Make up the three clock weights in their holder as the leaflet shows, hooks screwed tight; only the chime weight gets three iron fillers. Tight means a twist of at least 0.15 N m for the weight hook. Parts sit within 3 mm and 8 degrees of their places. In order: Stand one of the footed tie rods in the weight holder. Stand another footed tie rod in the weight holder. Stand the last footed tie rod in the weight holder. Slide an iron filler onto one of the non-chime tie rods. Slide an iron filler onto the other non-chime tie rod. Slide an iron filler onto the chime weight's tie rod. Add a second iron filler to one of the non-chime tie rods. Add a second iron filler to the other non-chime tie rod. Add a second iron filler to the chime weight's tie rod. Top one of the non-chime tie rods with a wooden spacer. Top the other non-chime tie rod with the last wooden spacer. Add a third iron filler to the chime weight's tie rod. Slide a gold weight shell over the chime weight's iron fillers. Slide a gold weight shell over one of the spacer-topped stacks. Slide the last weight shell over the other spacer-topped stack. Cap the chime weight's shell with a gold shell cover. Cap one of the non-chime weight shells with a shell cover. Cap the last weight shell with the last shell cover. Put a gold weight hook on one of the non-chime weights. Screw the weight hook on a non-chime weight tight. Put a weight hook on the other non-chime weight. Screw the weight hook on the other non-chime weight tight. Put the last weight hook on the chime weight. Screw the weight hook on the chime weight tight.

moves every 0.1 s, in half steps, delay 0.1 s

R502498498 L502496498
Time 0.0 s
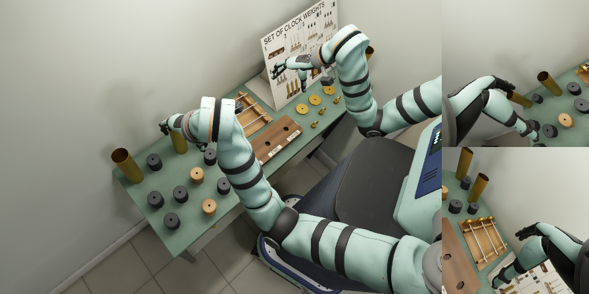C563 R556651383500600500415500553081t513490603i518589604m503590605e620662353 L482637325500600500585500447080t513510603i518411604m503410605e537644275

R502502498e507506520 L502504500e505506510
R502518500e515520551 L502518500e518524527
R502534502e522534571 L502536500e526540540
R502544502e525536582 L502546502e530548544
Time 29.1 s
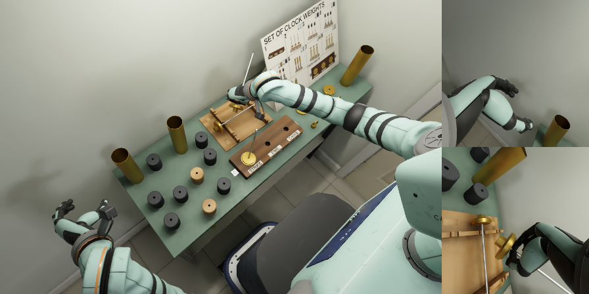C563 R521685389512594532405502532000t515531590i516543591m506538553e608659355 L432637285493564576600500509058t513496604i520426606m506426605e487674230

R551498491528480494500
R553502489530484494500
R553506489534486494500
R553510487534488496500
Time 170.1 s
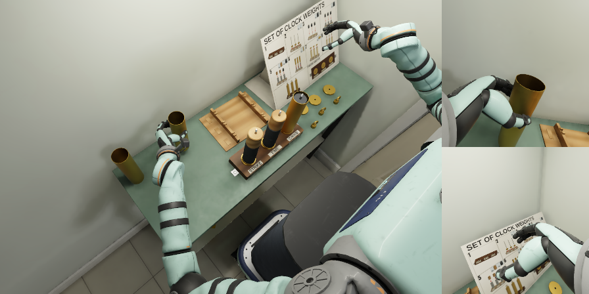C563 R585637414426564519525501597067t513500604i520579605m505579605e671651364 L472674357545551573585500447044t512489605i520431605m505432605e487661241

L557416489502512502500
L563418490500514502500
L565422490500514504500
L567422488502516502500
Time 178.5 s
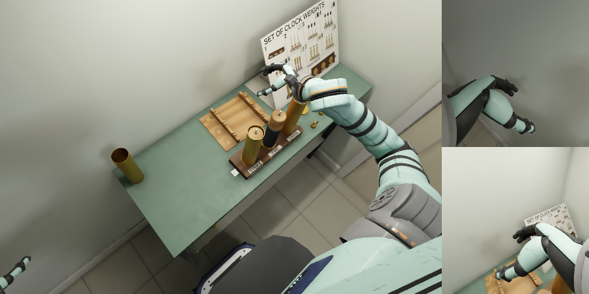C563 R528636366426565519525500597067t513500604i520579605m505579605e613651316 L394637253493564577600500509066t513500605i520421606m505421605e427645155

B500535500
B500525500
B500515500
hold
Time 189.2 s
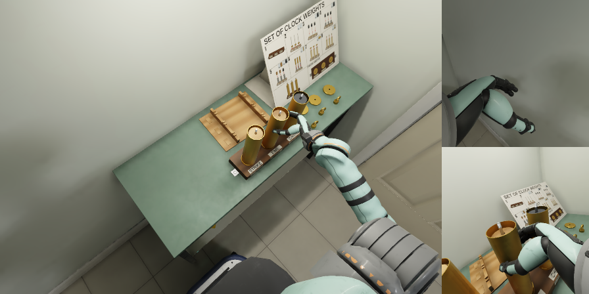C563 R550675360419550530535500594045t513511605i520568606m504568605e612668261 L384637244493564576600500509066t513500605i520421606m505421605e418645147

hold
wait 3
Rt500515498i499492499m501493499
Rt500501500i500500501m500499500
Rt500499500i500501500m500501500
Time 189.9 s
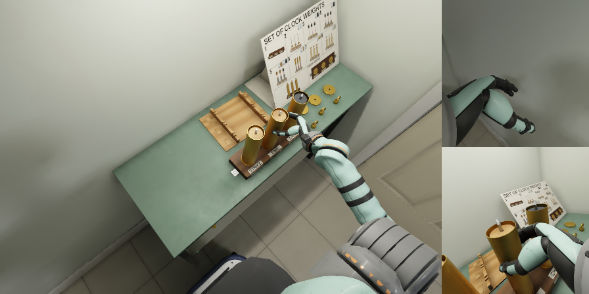C563 R550675360419550530535500594047t512509605i520569606m505569606e612668261 L384637244493564576600500509066t513500605i520421606m505421605e418645147

Rt500499500i500502500m500502500
Rt500499500m500502500
Rt500498500i500503500m500503500
Rt501492500i500509500m500508500
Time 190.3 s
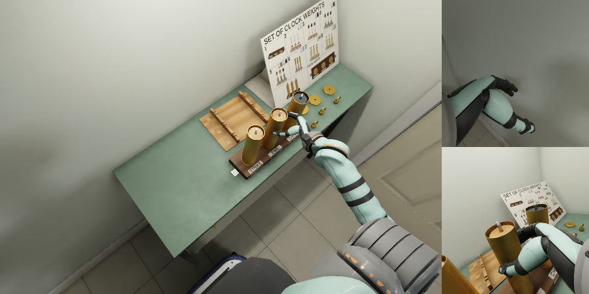C563 R550675360419550530535500594051t512508605i520571606m505571606e612668261 L384637244493564576600500509066t513500605i520421606m505421605e418645147

R504494498t501491500i500510500m500508500
R517474487t500494500i500505500m500505500
R529450480500500498500
R519428489502498500500m501500500
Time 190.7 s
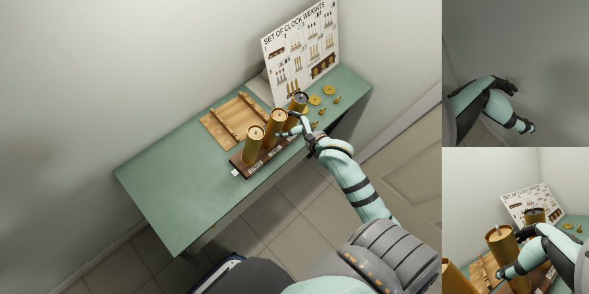C563 R553672359419550530535500594067t513500605i520580606m505578606e614667260 L384637244493564576600500509066t513500605i520421606m505421605e418645147

R496416504
R467414516502498498500
R443420523500496496500
R421434514497492490500
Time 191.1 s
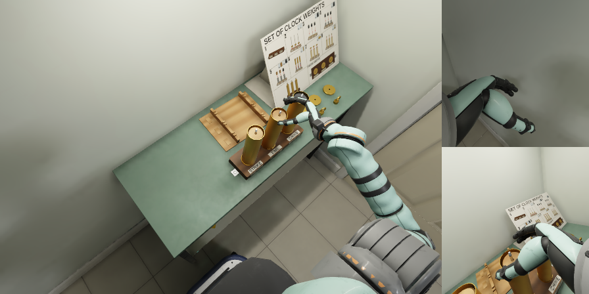C563 R549654360419551530533498594067t512499605i520579606m506578606e618663268 L384637244493564576600500509066t513500605i520421606m505421605e418645147

R408446499493490484500
R406448489493490482500
R407450485493490484500
R419454485495494490500
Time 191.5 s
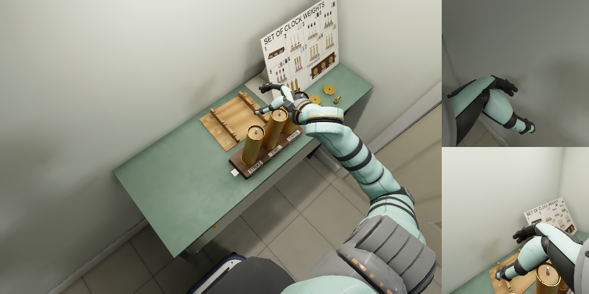C563 R529643360424561521527499596067t512499605i520579606m506578606e612658292 L384637244493564576600500509066t513500605i520421606m505421605e418645147

R435462486
R463478490500498498500
R490490495
hold
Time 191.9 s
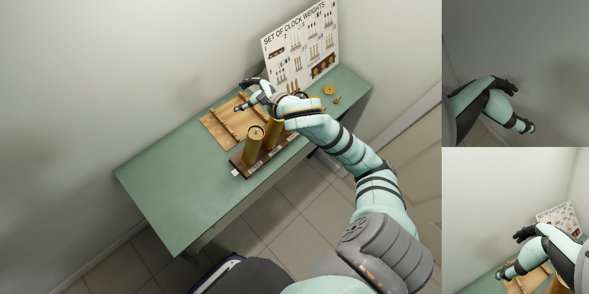C563 R517637358426565519525500597067t512499605i520579606m506578606e602652308 L384637244493564576600500509066t513500605i520421606m505421605e418645147

hold
hold
hold
R500498500
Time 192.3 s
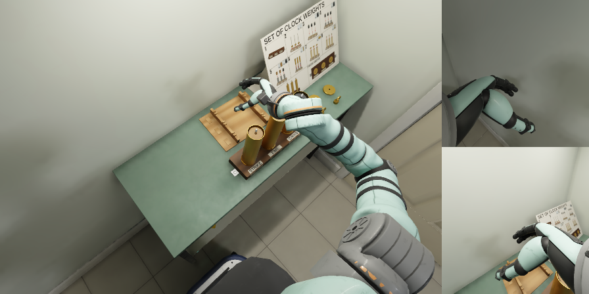C563 R517637358426565519525500597067t512499605i520579606m506578606e602652308 L384637244493564576600500509066t513500605i520421606m505421605e418645147

R500500500
hold
hold
hold
R500496498 B499498500
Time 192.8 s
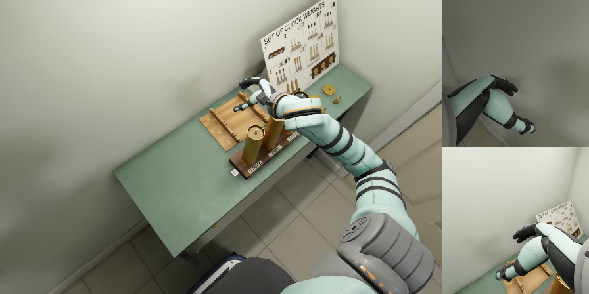C563 R517637358426565519525500597067t512499605i520579606m506578606e602652308 L384637244493564576600500509066t513500605i520421606m505421605e418645147

B498491500
B496481500
B493471499
B491462499
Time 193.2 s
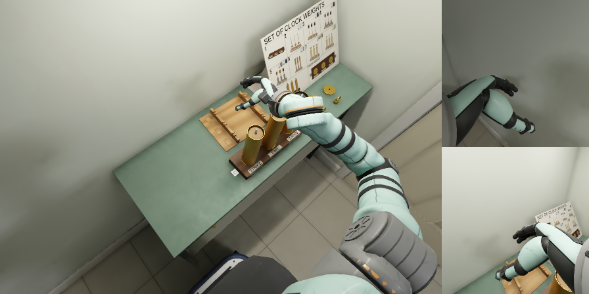C563 R519636359426565519525499597067t512499605i520579606m506578606e606652310 L387638245493564577600500509066t513500605i520421606m505421605e422645149

B490454499
B488448499
B487442500
B486439500
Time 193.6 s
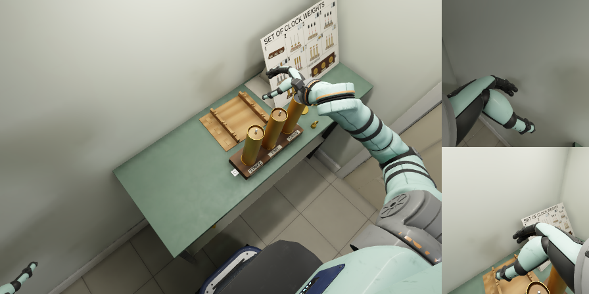C563 R542637371426565519525500597067t512499605i520579606m506578606e630652322 L409637257493564576600500509066t513500605i520421606m505421605e446645162

B485437499
B486436498
B486437499
B486440499
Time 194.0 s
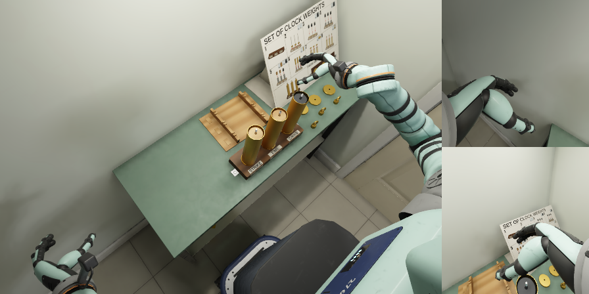C563 R569637384426564519525500597067t512499605i520579606m506578606e656652336 L435637271493564576600500509066t513500605i520421606m505421605e471645176

B487444499
B489450499
B490458499
B492466500
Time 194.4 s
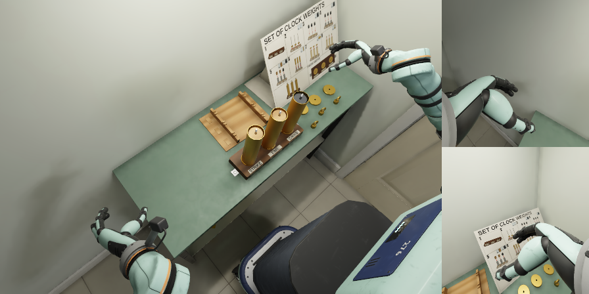C563 R591637396426564519526500597067t512499605i520579606m506578606e677652346 L458637283493564576600501508066t513500605i520421606m505421605e491645187

B494475500
B497485500
hold
hold
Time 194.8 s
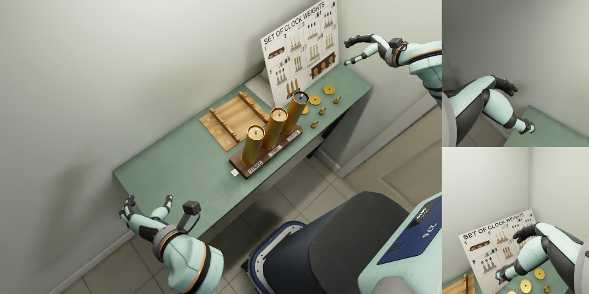C563 R600637400426564519525500597067t512499605i520579606m506578606e683652350 L466637288493564576600501508066t513500605i520421606m505421605e498645190

hold
hold
hold
hold
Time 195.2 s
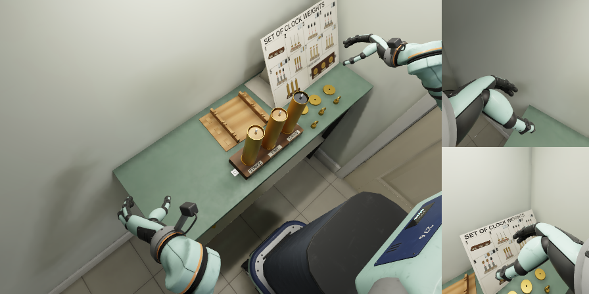C563 R598637400426565520526500597067t512499605i520579606m506578606e684652349 L465637287493564577600500508066t513500605i520421606m505421605e498645190

hold
hold
hold
hold
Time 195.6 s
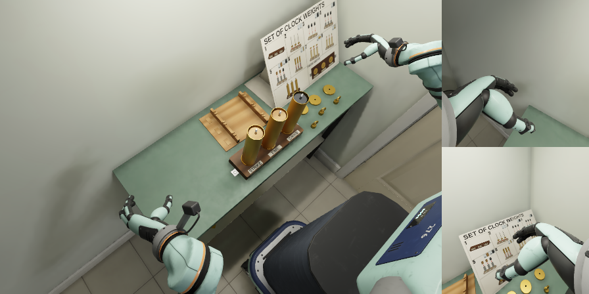C563 R599637400426565520526500597067t512499605i520579606m506578606e684652349 L465637287493564576600500508066t513500605i520421606m505421605e498645190

R500526502498494492500
R498558506497486482500
R494572508497482478500
R494576508499480474500
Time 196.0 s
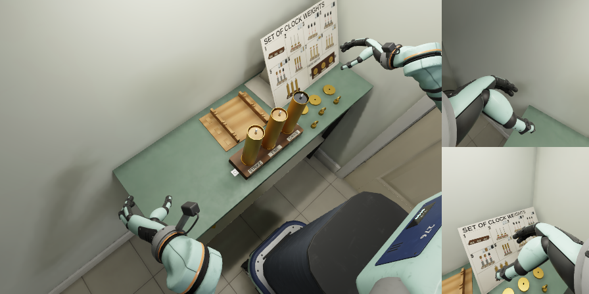C563 R598644401430570515520499598067t512499605i520579606m506578606e684652348 L465637287493564576600500508066t513500605i520421606m505421605e498645190

R494576508500478472500
R492574508502478472500
R489572509502480472500
R489570509502480472500
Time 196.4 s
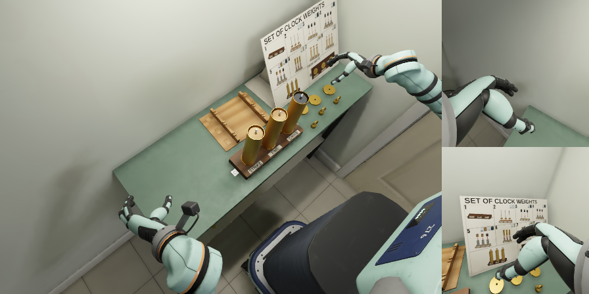C563 R597662403444583505504497600067t512499605i520579606m506578606e684653348 L465637287493564576600500508066t513500605i520421606m505421605e498645190

R487566509502480472500
R486564507502480472500
R486558507503480474500
R484554505504480472500
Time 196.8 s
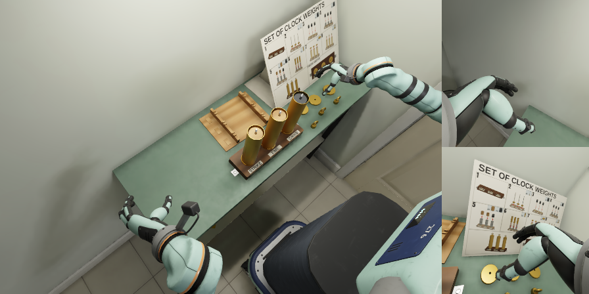C563 R594678405464593498487497599067t512500605i520579606m506578606e680653351 L465637287493564576600500508066t513500605i520421606m505421605e498645190

R482556501504480472500
R482558501505480474500
R486560499505482478500
R490556499505486482500
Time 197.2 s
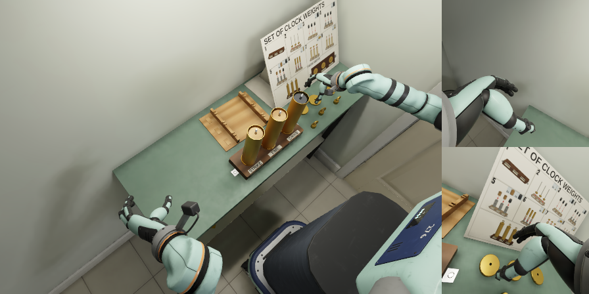C563 R591692406485599497471498596067t512500605i520579606m506578606e673654354 L465637287493564576600500508066t513500605i520421606m505421605e498645190

R496532500505492490500
R500508498
hold
hold
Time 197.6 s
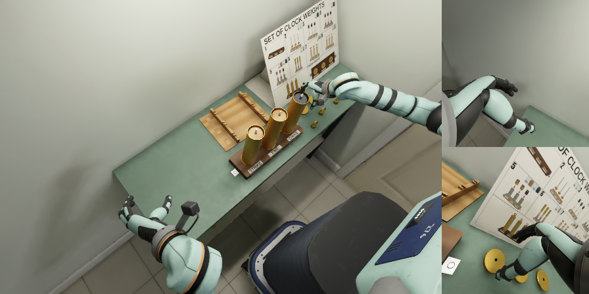C563 R590701406493600499464498593067t512500605i520579606m506578606e669656354 L465637287493564576600500508066t513500605i520421606m505421605e498645190

hold
hold
R502496500
R502494500
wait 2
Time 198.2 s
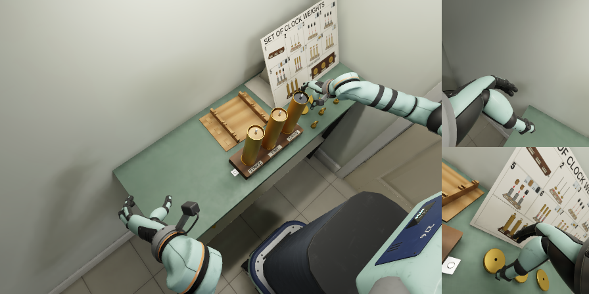C563 R590700406493600499465498594067t512500605i520579606m506578606e669656354 L465637287493564576600500508066t513500605i520421606m505421605e498645190

hold
R502518494
R502540492
R500548492
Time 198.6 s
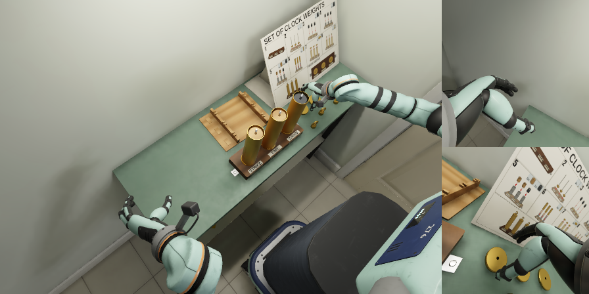C563 R590705405493600499465498594067t512500605i520579606m506578606e669658352 L465637287493564576600500508066t513500605i520421606m505421605e498645190

R500546494t500501500m500498500
R500536496t500506500i500494500m500492500
R500526498t500510500i500491500m500488500
R500512498t500510499i500491499
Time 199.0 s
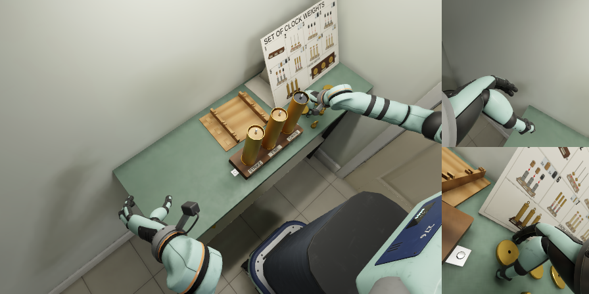C563 R589713404493600499465499593059t513503605i520576606m506574606e668660350 L465637287493564576600500508066t513500605i520421606m505421605e498645190

Rt500508499i500492499
Rt500502500i500502500m500497499
Rt501512499i499498500m499492498
Rt502523497i499492500m499488497
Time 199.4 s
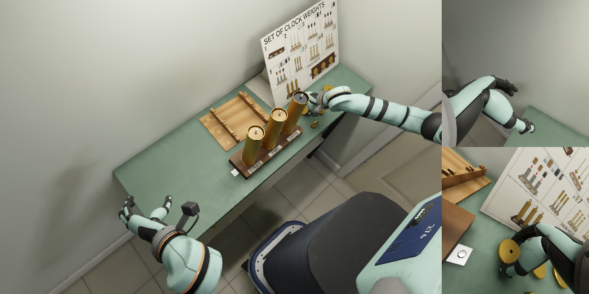C563 R589714404493600499465498594049t513508604i520571606m506569605e667661350 L465637287493564576600500508066t513500605i520421606m505421605e498645190

Rt502524497m500488497
R502498500t502527494i499486498m500482496
hold
Rt501527494
hold
R500492498
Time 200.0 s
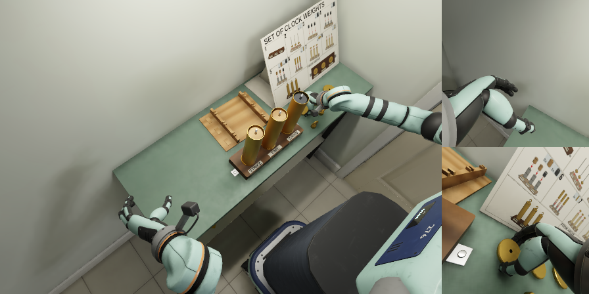C563 R589714404493600499465498594045t513510605i520568605m505567605e667661350 L465637287493564576600500508066t513500605i520421606m505421605e498645190

R502464498
R502430498500502500500e513478517
R502408496
R502396492
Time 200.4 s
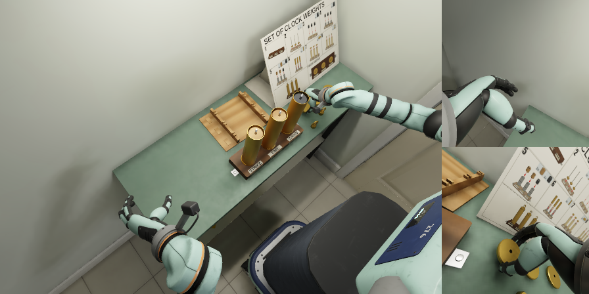C563 R589707404493600499465498594045t513510605i520568605m505567605e669659352 L465637287493564576600500508066t513500605i520421606m505421605e498645190

R501392486498500498500
R495394482498502498500
R489396477
R484398471
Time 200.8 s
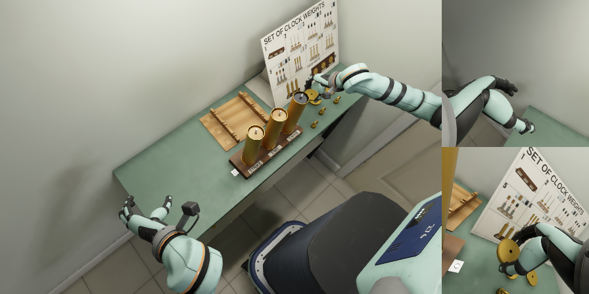C563 R589682401494600499466499594045t513510605i520568605m505567605e669651358 L465637287493564576600500508066t513500605i520421606m505421605e498645190

R478400465
R472404458e464464536
R461412454500498500500
R451424449500498502500
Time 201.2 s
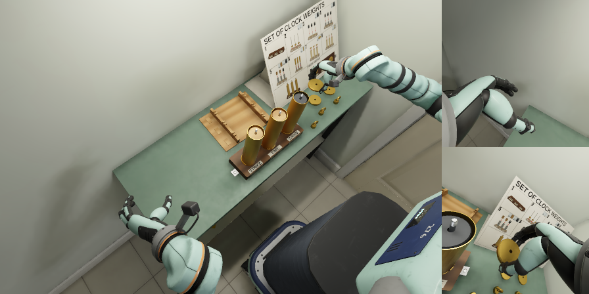C563 R584664394494600499466499594045t513510605i520568605m505567605e665646363 L465637287493564576600500508066t513500605i520421606m505421605e498645190

R447442453500498502500t500529493
R452460461
R471478476
hold
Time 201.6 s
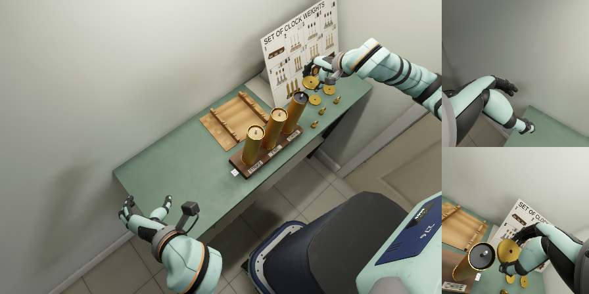C563 R573651384493600499465498594045t512510605i520568605m505567606e652640369 L465637287493564576600500508066t513500605i520421606m505421605e498645190

hold
R504494500
hold
R500496496
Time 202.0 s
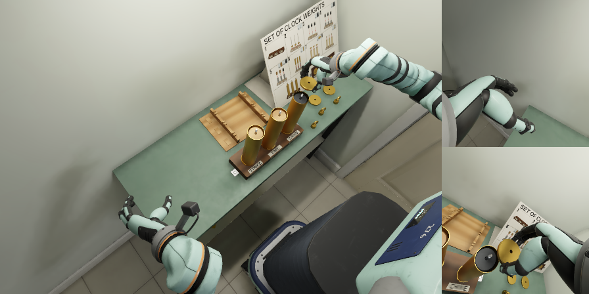C563 R572651383493600499465499594045t511510605i520568605m505567606e650639369 L465637287493564576600500508066t513500605i520421606m505421605e498645190

R491500483
R484502471
R484504471
R489510479
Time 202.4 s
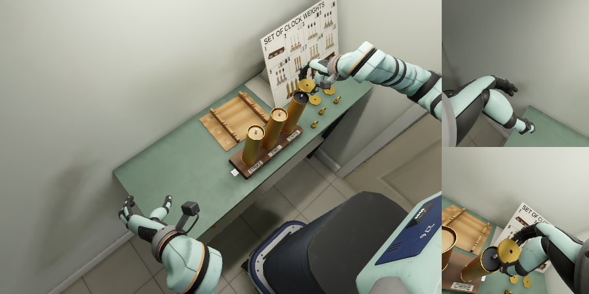C563 R569652380493600499465498594045t511510605i520568605m505567606e647640370 L465637287493564576600500508066t513500605i520421606m505421605e498645190

R497516488
R502518494t503528493
R502520498e503524488
R502520500
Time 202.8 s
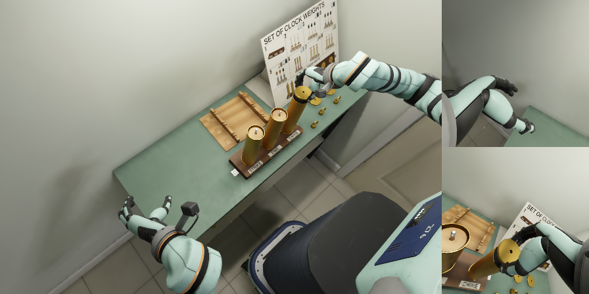C563 R568656377493600499465498594045t512510604i520568605m505567606e647643368 L465637287493564576600500508066t513500605i520421606m505421605e498645190

R502514498
R502508498
hold
hold
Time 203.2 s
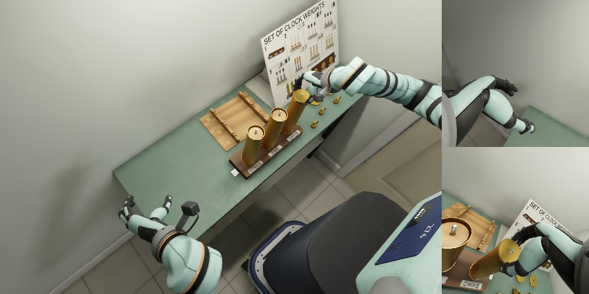C563 R568660378493600499465499594045t512510604i520568605m505567606e648645367 L465637287493564576600500508066t513500605i520421606m505421605e498645190

hold
R500498498t501515498i500494499m500491498
Rt500501500i500499500m500499500
Rt500499500i500501500m500501500
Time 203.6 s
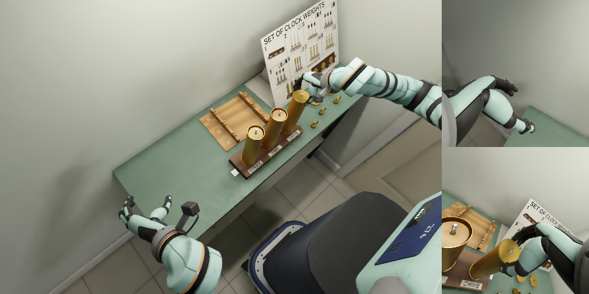C563 R568660377493600499465499594046t512509604i520568605m505567606e648645366 L465637287493564576600500508066t513500605i520421606m505421605e498645190

Rt500499500i500502500m500502500
Rt500499500i500502500m500502500
Rt500498500i500503500m500502500
Rt501492500i500508500m500508500
R506498502t501492500i500509500m500510500
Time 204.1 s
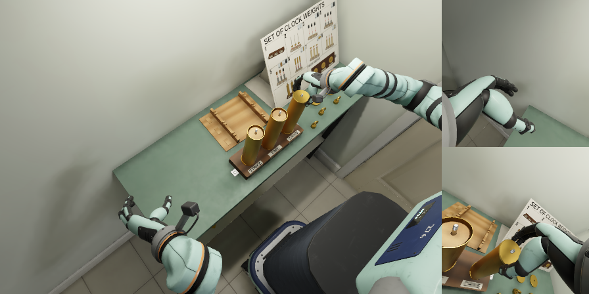C563 R568660377493600499465499594053t512506604i520572605m505571606e648645366 L465637287493564576600500508066t513500605i520421606m505421605e498645190

R517498511498498498500t501495500i500505500m500507499
R535500522496498496500
R556512539496498494500
R571528552494496492500
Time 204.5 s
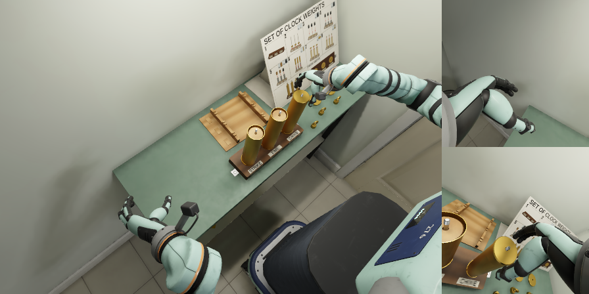C563 R571660380494600497464501593067t513500604i520579605m505579605e652644367 L465637287493564577600500508066t513500605i520421606m505421605e498645190

R575538560494496492500
R571544562496496494500e561508477
R564552564e552514473
R556556565502502500500
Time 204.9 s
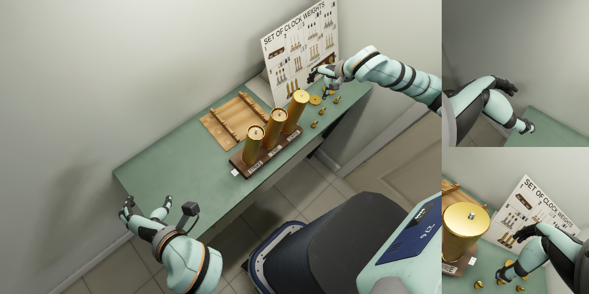C563 R589670395500600493461507592067t513500604i520579605m505579605e670646362 L465637287493564577600500508066t513500605i520421606m505421605e498645190

R554558567506504504500
R552562565508504508500
R549568559508504508500
R541574550508504508500
